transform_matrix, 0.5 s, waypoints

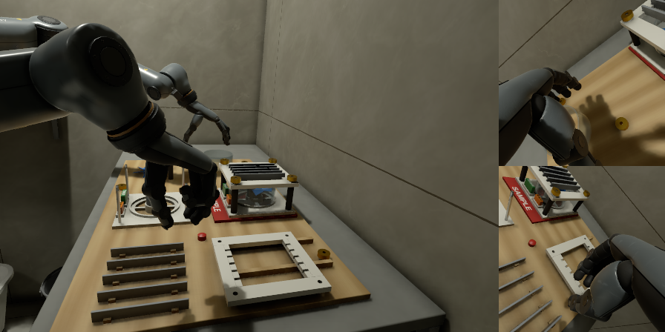R 617 -190 970, 0 0 -100, 90 43 0, 21, tips 17 28 123, 25 66 125, 6 66 124, -13 40 67. L 724 345 947, 0 -1 -100, -100 -6 0, 96, tips 17 23 117, 30 -113 119, 6 -115 120, -19 -116 116. Base. Camera 602 -574 1171, 27 91 -31, 96 -26 7
right matrix: -0.432 0.902 -0.001 0.617 0.902 0.432 -0.001 -0.190 -0.001 -0.001 -1.000 0.970; gripper: 0.021; thumb: 0.017 0.028 0.123; index: 0.025 0.066 0.125; middle: 0.006 0.066 0.124; ring: -0.013 0.040 0.067
left matrix: 0.057 -0.998 -0.002 0.724 -0.998 -0.057 -0.007 0.345 0.006 0.003 -1.000 0.947; gripper: 0.096; thumb: 0.017 0.023 0.117; index: 0.030 -0.113 0.119; middle: 0.006 -0.115 0.120; ring: -0.019 -0.116 0.116
base: 0.000 0.000 0.000

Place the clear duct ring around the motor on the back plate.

right matrix: -0.433 0.902 -0.001 0.617 0.902 0.433 -0.001 -0.190 0.000 -0.002 -1.000 0.969; middle: 0.006 0.065 0.124; ring: -0.013 0.041 0.067
left matrix: 0.253 -0.968 0.003 0.780 -0.968 -0.253 -0.001 0.431 0.002 -0.003 -1.000 0.925; thumb: 0.017 0.013 0.120; index: 0.030 -0.109 0.121; middle: 0.006 -0.112 0.120
